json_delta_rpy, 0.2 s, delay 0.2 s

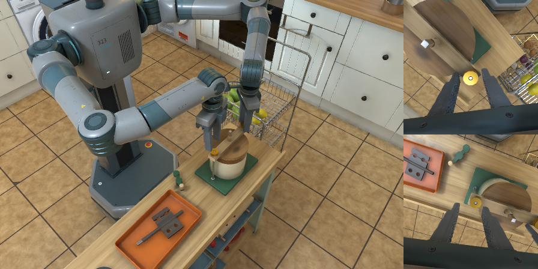R 628 -23 268, 5 -1 -100, -17 99 -2, 46. L 631 176 204, 0 0 -100, -79 61 0, 46. Base. Camera 1048 -582 1090, -43 51 -75, 77 64 0

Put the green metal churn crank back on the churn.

{"right": {"position": {"x": -1.3, "y": -31.2, "z": 11.3}, "rotation": {"roll": -3.3, "pitch": -2.2, "yaw": 16.3}}, "left": {"position": {"x": -4.4, "y": -11.4, "z": 30.5}, "rotation": {"roll": -0.4, "pitch": -1.2, "yaw": 5.1}, "grip": 0.44}}
